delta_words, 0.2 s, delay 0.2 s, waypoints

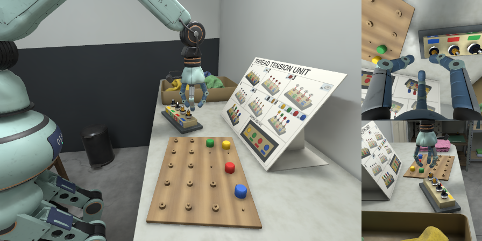R 38 243 653, 0 100 0, 17 0 99, 37, tips 0 -26 146, 23 13 147, -23 13 147. Camera 1118, -2 43 90, 100 5 0

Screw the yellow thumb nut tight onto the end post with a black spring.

R right 64 down 23 near 94 cw 4 open 1t500501500i500500500m501499500
